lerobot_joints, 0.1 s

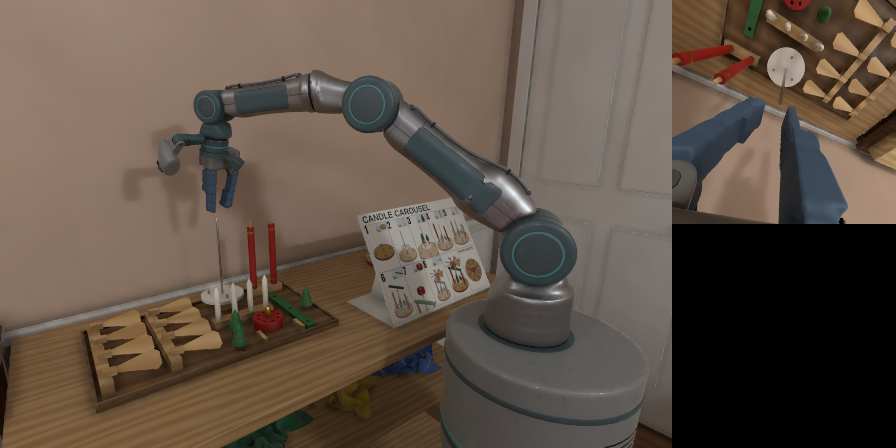R joints -39 45 50 -5 74 24, 625 449 297, 20 6 -98, -27 96 0, 26. Torso joints 154. Base. Camera -388 686 507, 83 -49 -25, -51 -86 0
{"j1.pos": -38.5, "j2.pos": 45.2, "j3.pos": 50.0, "j4.pos": -4.6, "j5.pos": 73.6, "j6.pos": 23.5, "grip.pos": 29, "t1.pos": 153.5, "forward.pos": 0.0, "left.pos": 0.0, "turn_left.pos": 0.0}

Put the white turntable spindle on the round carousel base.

{"j1.pos": -38.5, "j2.pos": 45.1, "j3.pos": 54.0, "j4.pos": -4.9, "j5.pos": 69.4, "j6.pos": 23.9, "grip.pos": 29, "t1.pos": 153.5, "forward.pos": 0.0, "left.pos": 0.0, "turn_left.pos": 0.0}
